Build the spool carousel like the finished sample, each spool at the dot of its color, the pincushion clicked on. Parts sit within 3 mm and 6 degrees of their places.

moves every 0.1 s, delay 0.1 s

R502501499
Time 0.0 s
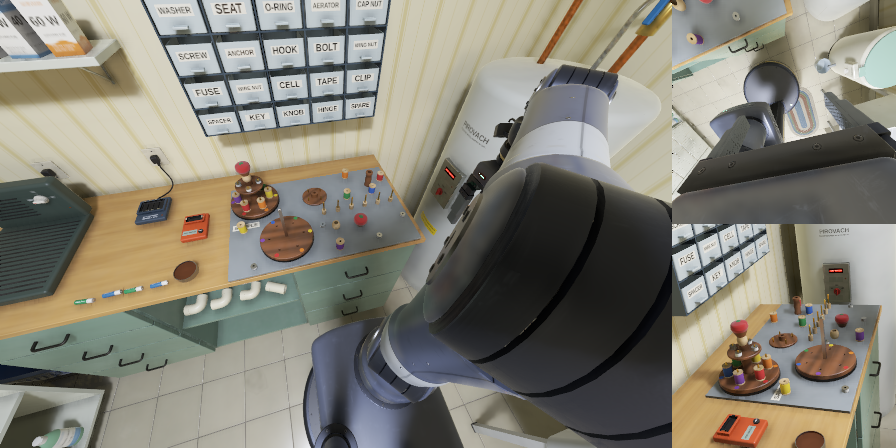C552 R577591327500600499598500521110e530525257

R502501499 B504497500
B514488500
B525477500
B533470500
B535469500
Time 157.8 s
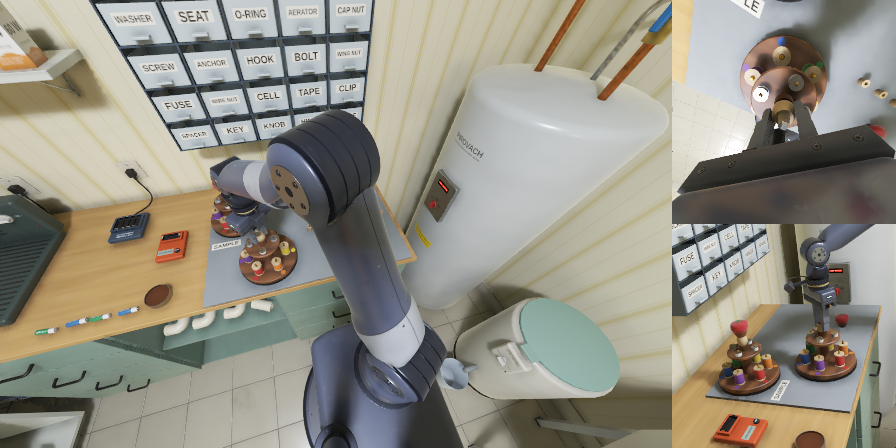C552 R444640347501600500550500587031e499537297

hold
hold
hold
hold
hold
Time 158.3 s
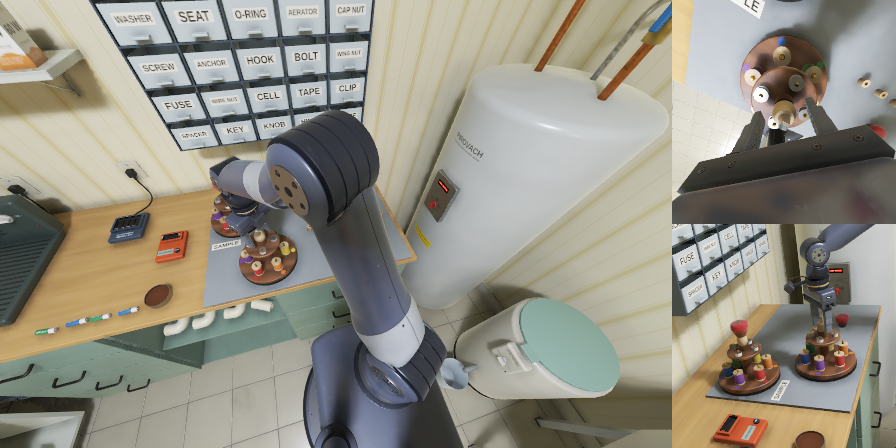C552 R444640347502600500550500587065e499537297

hold
R502494499
R502486499
R510484498
R524489496
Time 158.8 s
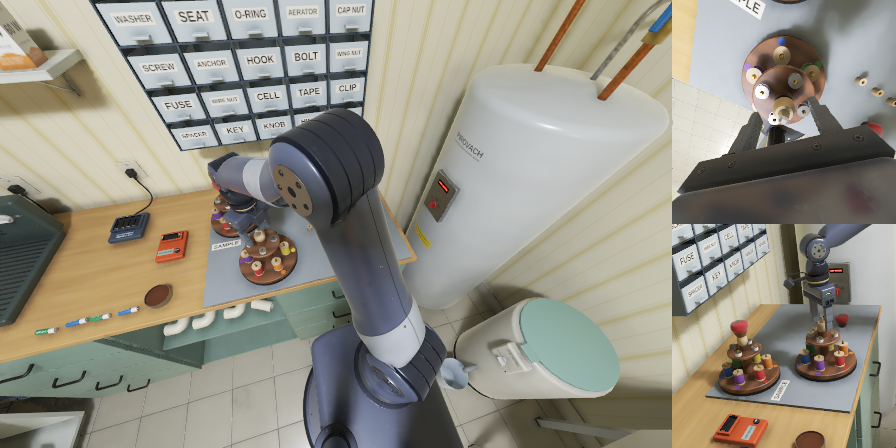C552 R444637347502600500550500587068e500536296

R537498497
R545508500500501500500
R548515504
R549518508500501500500
R547519512500502500500
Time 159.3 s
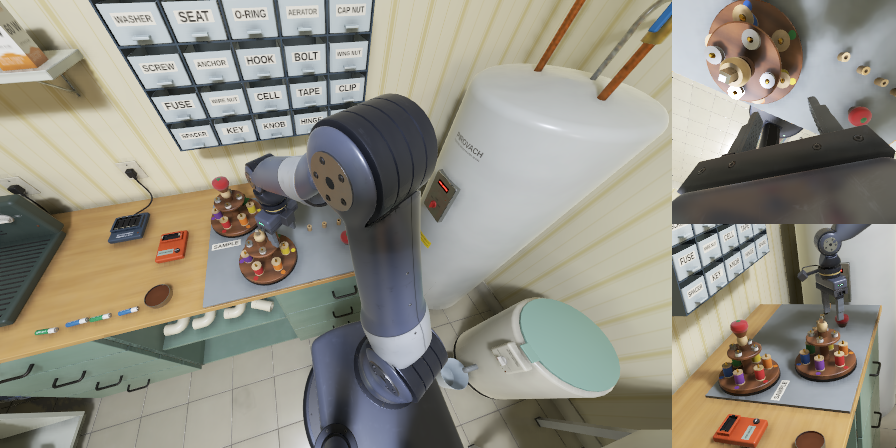C552 R465639348501600499551500586068e510532293

R546519515
R546518517
R545517518501501500500
R545517519
R545517519500501499500
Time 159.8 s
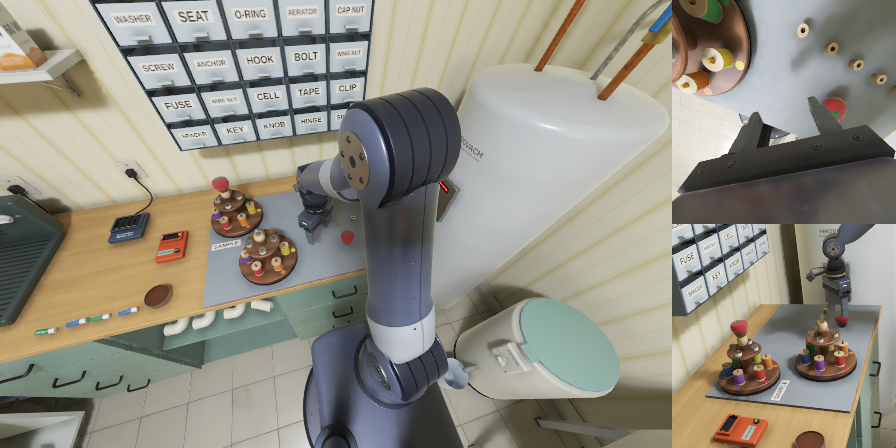C552 R490649357500600499553500585068e517532298

R543515518500502499500
R540513516
R533511511
R524510506
R514506502
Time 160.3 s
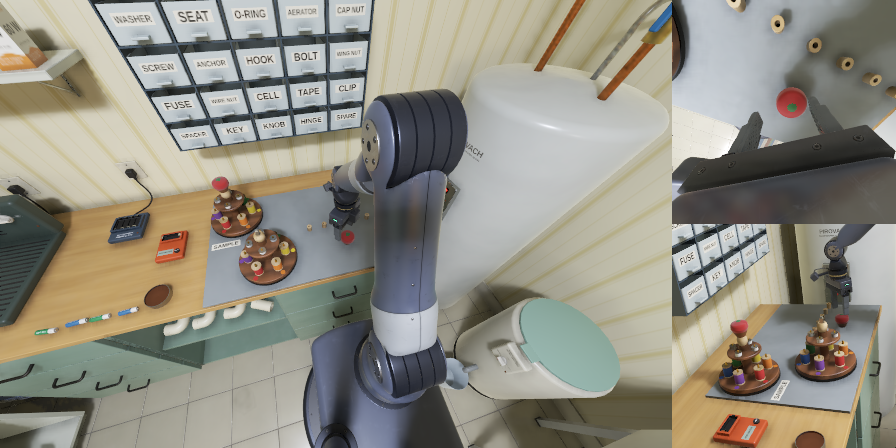C552 R510657365501600499554500584068e523535307

R506502500
hold
hold
R501508500
R502516500501500501500
R502520500
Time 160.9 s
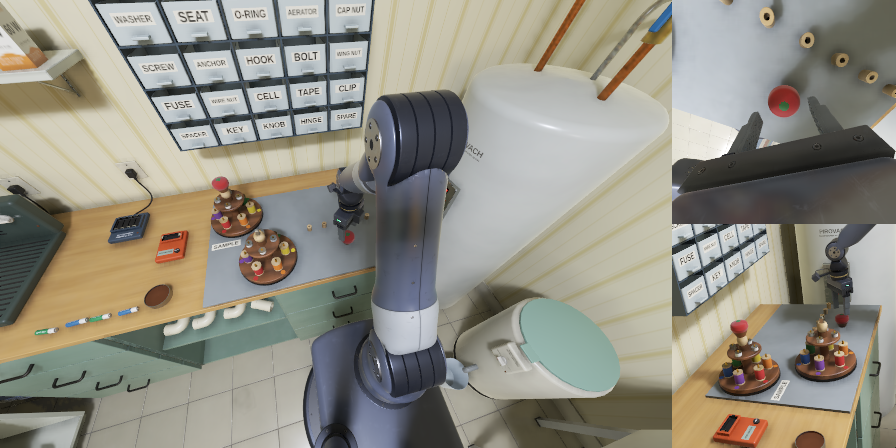C552 R512659366501600499554500584068e524536310

R501519499
R501516499
R501511499
R501506499
hold
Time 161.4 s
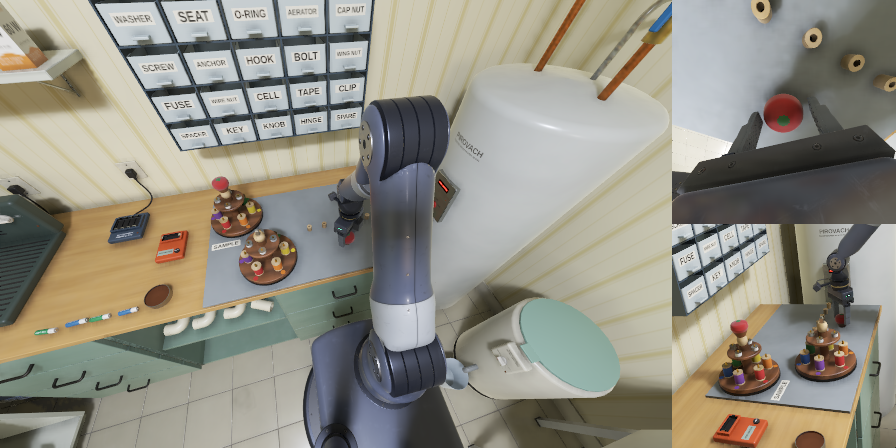C552 R512668366500600500554500584068e523540315

hold
hold
R501500500500500500460
R501500500500500500460
R502500499500500500460
R502500499500500500460
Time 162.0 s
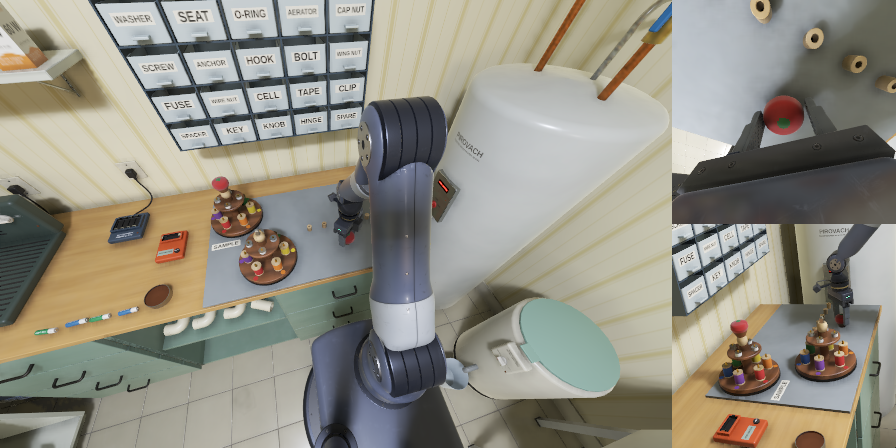C552 R512668366501600500554500584054e523540316

R501500499500500500490
R501500499500500500490
R500495498500500500490
R498488498500500500490
R493479495
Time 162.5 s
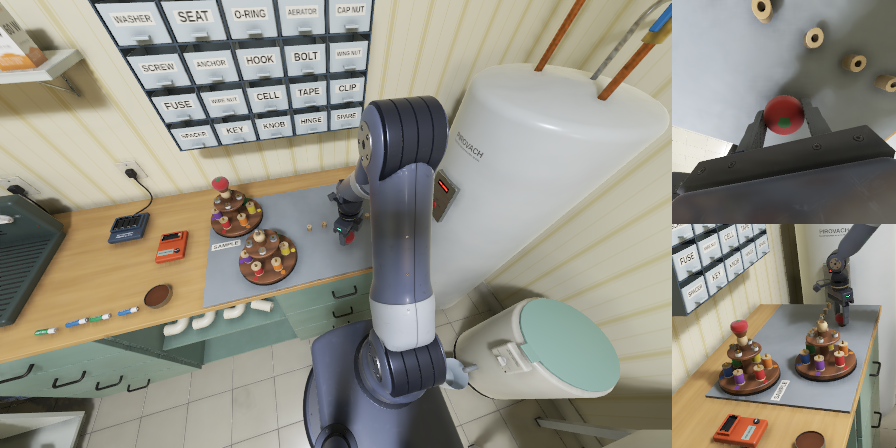C552 R511667365501600500554500584051e523540315

R486471492
R479466489500499500500
R474464488
R471464487500499501500
R469466487
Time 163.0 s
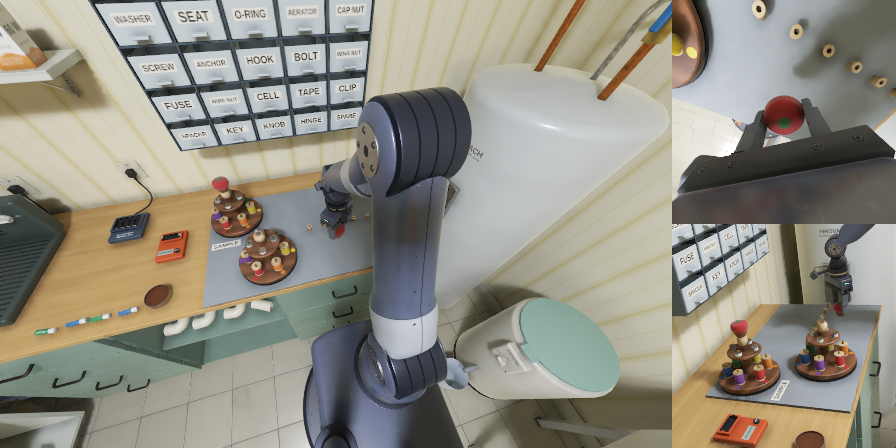C552 R501650361501600500554499584051e522533303

R467467487
R465468488499499500500
R464471488
R462473488500499501500
R461475488500499501500
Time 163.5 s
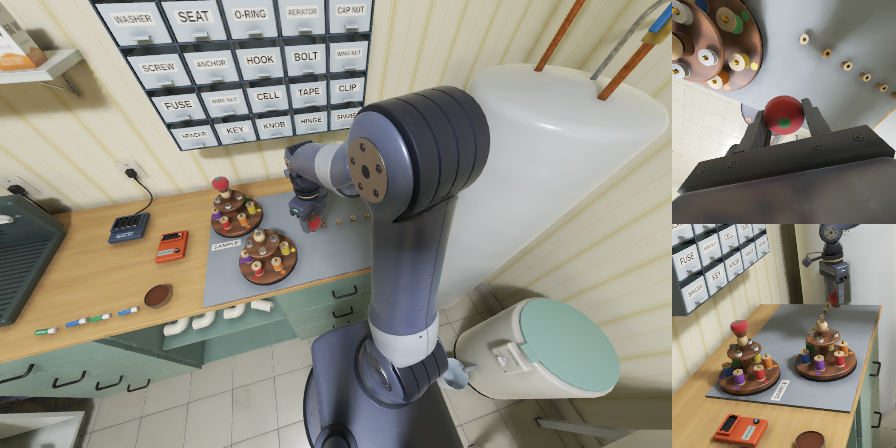C552 R483634356501600500553499585051e519529292

R459477488500498501500
R458482489
R456485490
R456489491
R458494491500499501500
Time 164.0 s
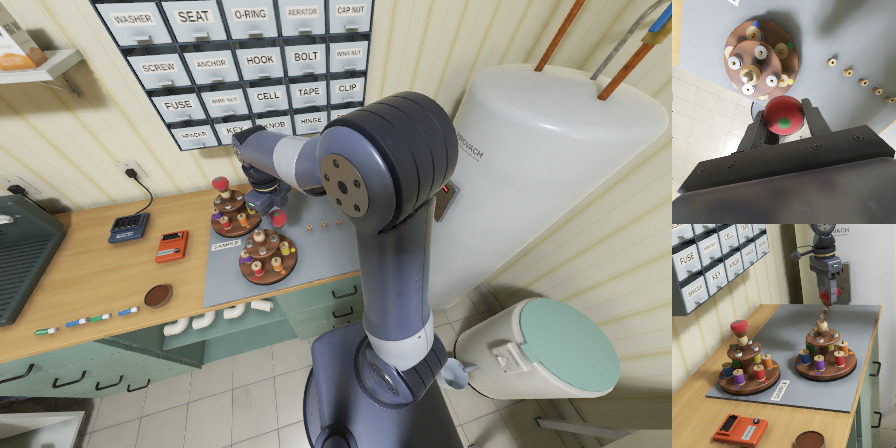C552 R458623350501600500551499586051e513530290

R467499493
R477503495
R487504498
hold
hold
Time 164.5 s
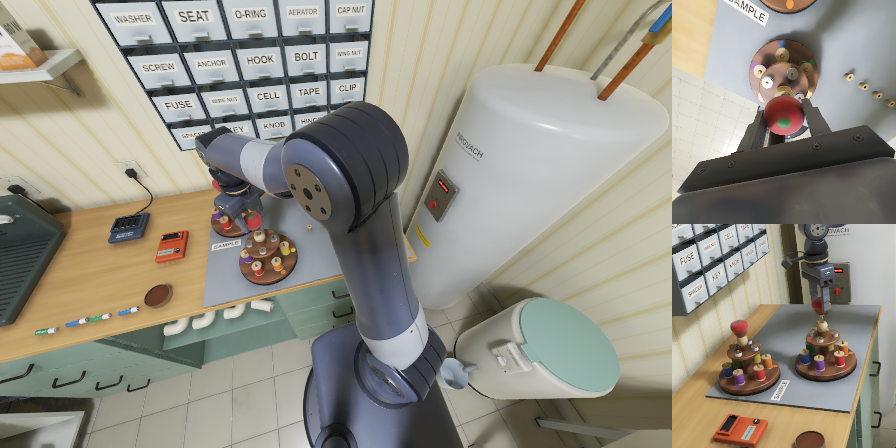C552 R444623347501600500550500587051e505533292

hold
hold
R501502499
R501505499499500500500
R502508499
R502509499
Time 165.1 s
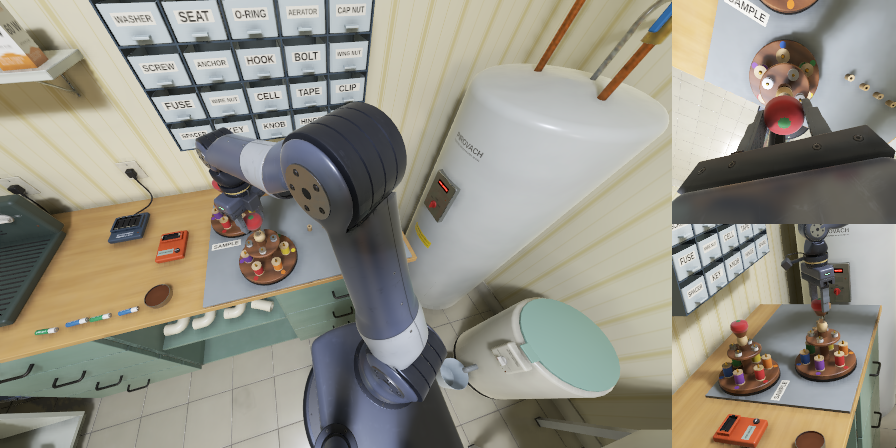C552 R443624347500600500550500587051e504534293

R502510499
R501510499
R501508499
R502506499
R502506499
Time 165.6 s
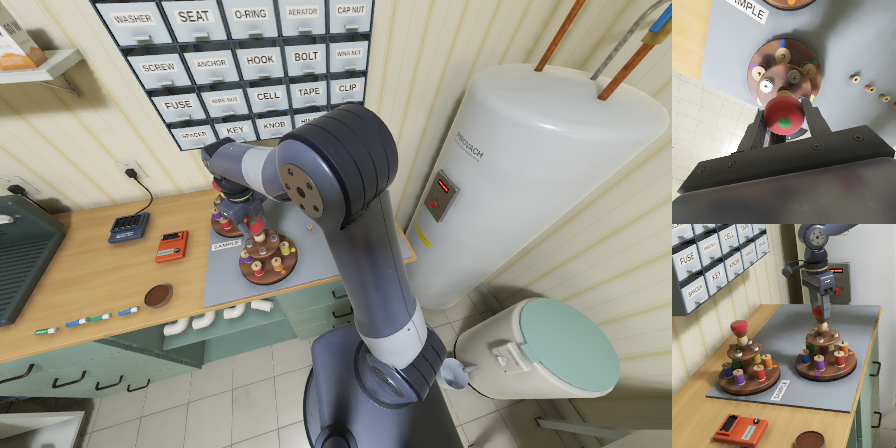C552 R444629347500600499550500586051e503535294

R501507499
R501509499
R501511499
R502512499
hold
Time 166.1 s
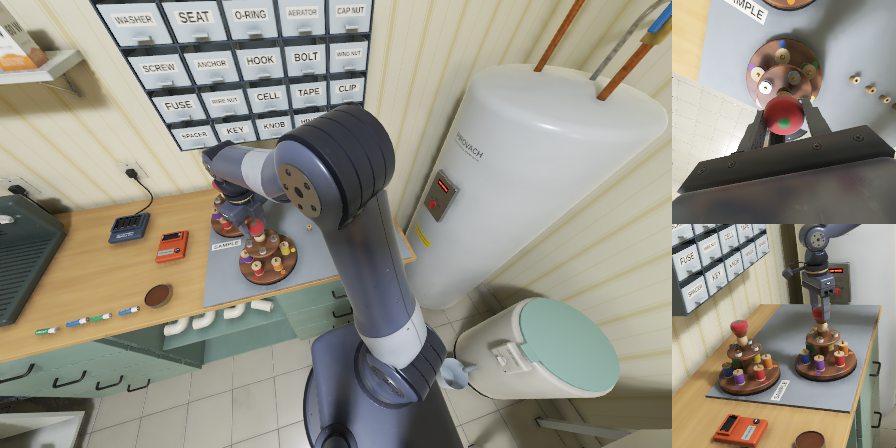C552 R443630348500600500550500587051e502535295

R502508499
R502505498
R502504498
hold
hold
R502504499499500500509
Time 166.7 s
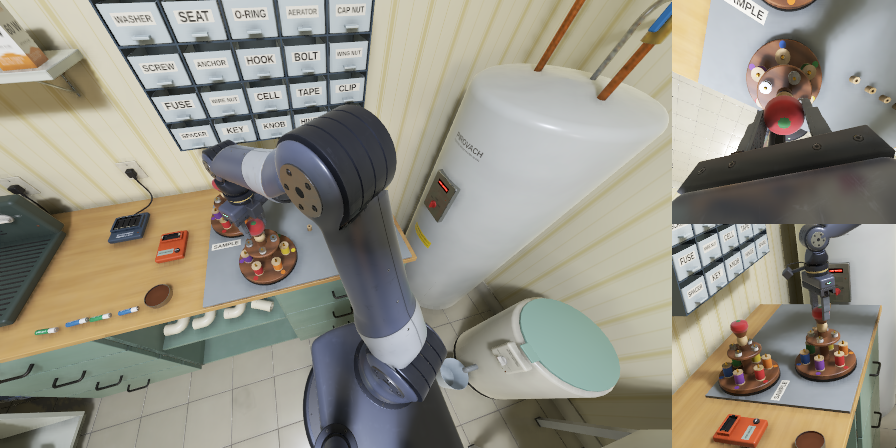C552 R443630348500600500550500587051e502535294

hold
R502501499500500500509
R502498499500500500509
R502495499
R502492499
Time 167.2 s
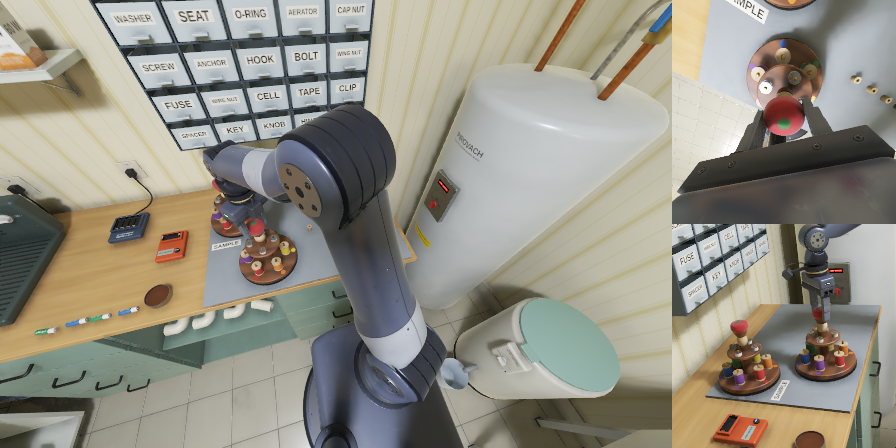C552 R444630347500600499550501587053e502535294

R502493499501500500509
R501495499501500500509
hold
hold
R502499499500500500519
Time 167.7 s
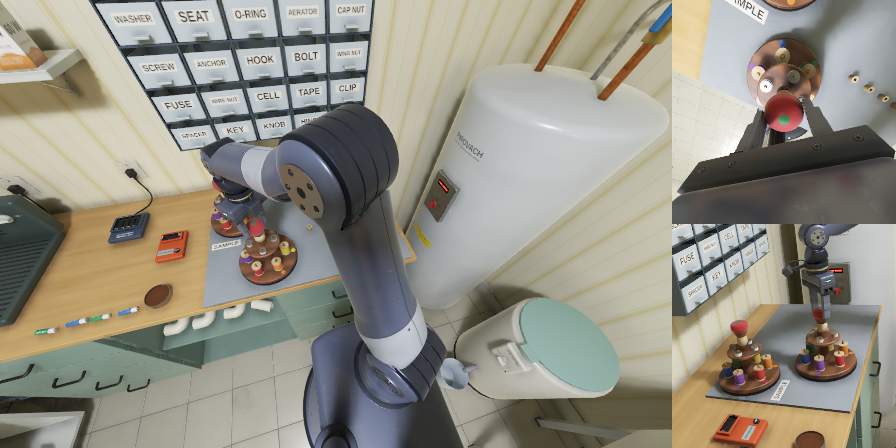C552 R444629347501600500550500587053e503534294

hold
hold
R501501499
R501499499
R501491499
R503483497
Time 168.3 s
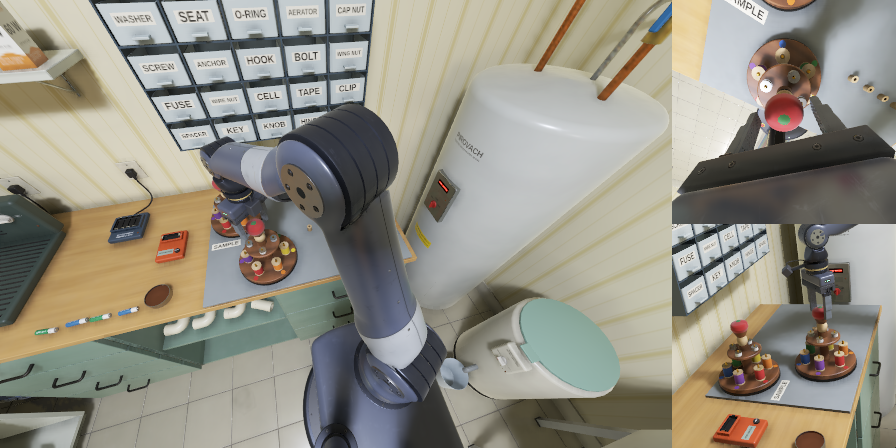C552 R444628347501600500550500587072e503534294

R508477491
R514475483
R523479474
R531485468
R534486468
